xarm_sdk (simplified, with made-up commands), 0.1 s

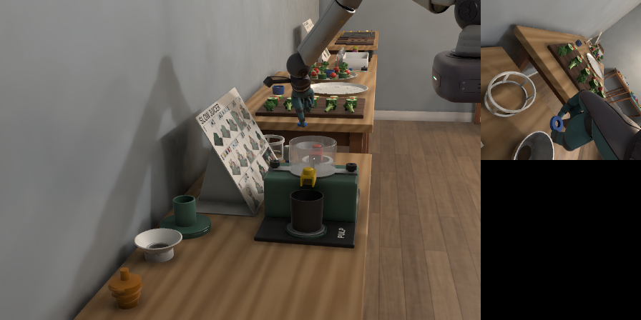R 532 -418 135, -16 -4 -99, 23 -97 0, 15, tips 14 25 125, 15 66 125, 7 44 65, -10 41 58, -21 41 53. Base. Camera 275 1449 603, 23 -92 -30, -97 -24 -3
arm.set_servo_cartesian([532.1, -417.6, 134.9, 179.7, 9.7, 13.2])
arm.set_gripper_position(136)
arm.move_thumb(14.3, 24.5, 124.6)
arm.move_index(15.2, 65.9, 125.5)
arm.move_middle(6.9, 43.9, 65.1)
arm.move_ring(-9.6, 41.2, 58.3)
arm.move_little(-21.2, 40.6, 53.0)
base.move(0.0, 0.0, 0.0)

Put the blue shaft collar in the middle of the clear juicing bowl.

arm.set_servo_cartesian([519.2, -354.8, 172.1, 180.3, 10.2, 19.3])
arm.set_gripper_position(3)
arm.move_thumb(15.3, 36.5, 122.6)
arm.move_index(16.2, 53.9, 122.5)
arm.move_middle(6.9, 44.9, 63.2)
arm.move_ring(-10.6, 42.2, 56.3)
arm.move_little(-21.2, 41.6, 51.0)
